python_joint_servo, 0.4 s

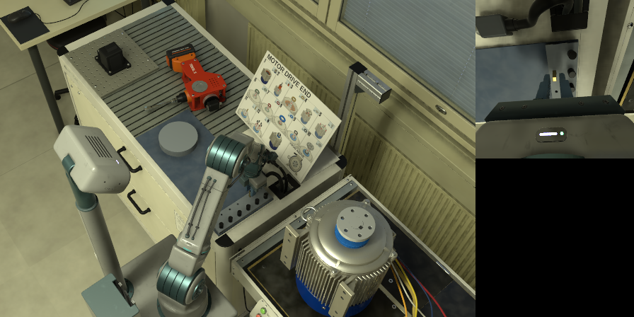R joints -21 37 6 109 -6 34 32, 499 208 57, 0 0 -100, -2 -100 0, 18. Torso joints 596. Base. Camera -273 -620 1798, 38 45 -81, 78 -63 2
arm.servo_j([-0.367, 0.643, 0.098, 1.904, -0.107, 0.601, 0.552])
arm.gripper.move(0.018)
torso.move(0.596)
base.move(0.000, 0.000, 0.000)

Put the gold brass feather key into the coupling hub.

arm.servo_j([-0.367, 0.643, 0.098, 1.903, -0.107, 0.601, 0.552])
arm.gripper.move(0.000)
